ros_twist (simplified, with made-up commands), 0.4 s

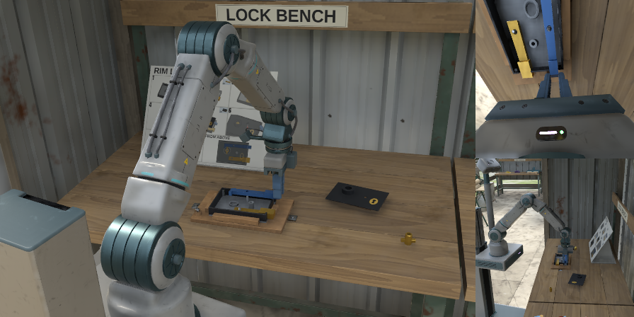R 602 12 55, -1 0 -100, 98 20 -1, 15. Base. Camera -497 -519 754, 77 46 -44, 49 -87 -5

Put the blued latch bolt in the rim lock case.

twist: {linear: {x: -0.001, y: 0.000, z: -0.022}, angular: {x: 0.00, y: 0.00, z: -0.01}}
gripper: {position: 0.000}
cmd_vel: {linear: {x: 0.000, y: 0.000}, angular: {z: 0.000}}
